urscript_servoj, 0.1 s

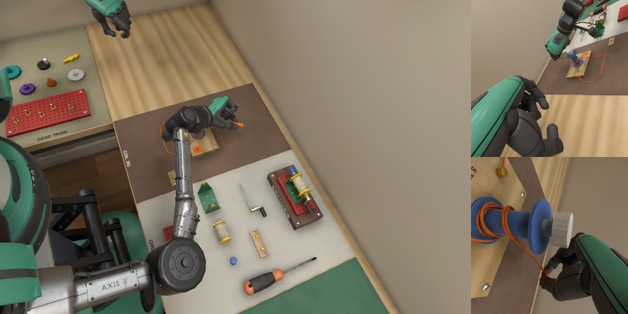R joints 68 11 -77 86 11 -62 2, 606 80 61, 66 -34 -67, 46 89 0, 0, tips 16 40 124, 16 59 125, 7 45 63, -10 43 56, -22 41 51. L joints 114 107 -103 102 132 -68 -66, 395 431 172, 15 -21 -97, -57 78 -26, 14, tips 18 -27 106, 17 -67 107, 6 -44 74, -10 -40 66, -22 -40 59. Torso joints 238. Base. Camera 331 -373 785, 27 42 -87, 89 -45 6
servoj([1.1821, 0.1980, -1.3421, 1.5052, 0.1896, -1.0737, 0.0360]) # right
rq_move(255) # right
set_thumb([0.016, 0.040, 0.124]) # right
set_index([0.016, 0.059, 0.125]) # right
set_middle([0.007, 0.045, 0.063]) # right
set_ring([-0.010, 0.043, 0.056]) # right
set_little([-0.022, 0.041, 0.051]) # right
servoj([1.9861, 1.8638, -1.7911, 1.7808, 2.3114, -1.1940, -1.1451]) # left
rq_move(218) # left
set_thumb([0.018, -0.027, 0.106]) # left
set_index([0.017, -0.067, 0.107]) # left
set_middle([0.006, -0.044, 0.074]) # left
set_ring([-0.010, -0.040, 0.066]) # left
set_little([-0.022, -0.040, 0.059]) # left
set_torso([0.238])
set_base([0.000, 0.000, 0.0000])

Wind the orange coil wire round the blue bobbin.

servoj([1.2010, 0.0132, -1.3501, 1.3167, 0.1510, -1.0668, 0.0459]) # right
set_thumb([0.018, 0.065, 0.113]) # right
set_index([0.021, 0.032, 0.112]) # right
set_ring([-0.010, 0.043, 0.055]) # right
set_little([-0.021, 0.041, 0.051]) # right
servoj([1.9863, 1.8660, -1.7897, 1.7840, 2.3107, -1.1940, -1.1433]) # left
set_thumb([0.017, -0.027, 0.107]) # left
set_little([-0.021, -0.040, 0.059]) # left
set_base([0.000, 0.000, -0.0003])
